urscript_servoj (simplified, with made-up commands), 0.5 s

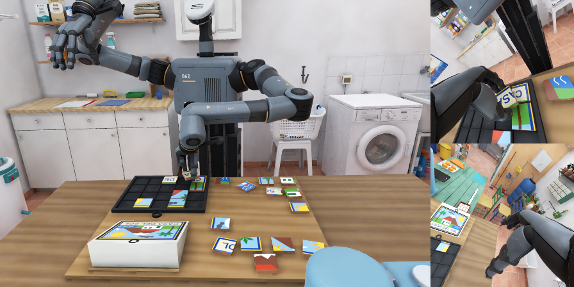R joints 93 79 -52 112 87 -92 55, 563 -200 453, 0 0 -100, 100 0 0, 96, tips 17 -13 122, 29 106 123, 6 107 125, -18 107 121. L joints 60 52 -63 110 116 -80 -79, 412 47 67, -6 -5 -100, 79 61 -8, 46, tips 17 -15 123, 26 -77 125, 6 -77 124, -14 -43 56. Torso joints 717. Base. Camera 1251 410 497, -90 -29 -34, -29 96 -3
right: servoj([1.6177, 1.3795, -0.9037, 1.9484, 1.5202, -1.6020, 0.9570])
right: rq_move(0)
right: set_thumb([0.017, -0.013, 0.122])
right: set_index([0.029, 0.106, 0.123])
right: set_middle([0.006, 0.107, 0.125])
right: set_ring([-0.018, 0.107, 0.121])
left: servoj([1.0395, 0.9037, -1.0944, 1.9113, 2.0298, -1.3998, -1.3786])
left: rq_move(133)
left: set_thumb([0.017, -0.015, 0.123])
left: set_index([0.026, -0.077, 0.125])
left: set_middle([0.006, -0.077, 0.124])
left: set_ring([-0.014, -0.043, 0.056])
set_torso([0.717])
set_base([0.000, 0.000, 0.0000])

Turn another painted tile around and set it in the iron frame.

right: set_index([0.029, 0.106, 0.124])
left: servoj([1.1085, 0.6827, -1.1541, 1.7798, 2.0095, -1.6079, -1.5954])
left: rq_move(173)
left: set_thumb([0.017, -0.023, 0.122])
left: set_index([0.026, -0.073, 0.124])
left: set_middle([0.006, -0.073, 0.124])
left: set_ring([-0.013, -0.043, 0.056])
set_base([0.000, 0.000, -0.0002])
